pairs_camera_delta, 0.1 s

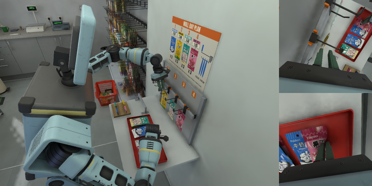R 71 371 937, 0 80 60, 25 58 -78, 6. L 160 -36 1070, 23 89 39, -87 37 -34, 17. Base. Camera 1674, 0 -80 -59

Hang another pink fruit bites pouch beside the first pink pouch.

R: grip=-5 | L: position x=+0 y=+0 z=+0 rotation rx=+0.0 ry=-0.1 rz=-0.1 | base forward=+0 left=+0 turn_left=+0.0
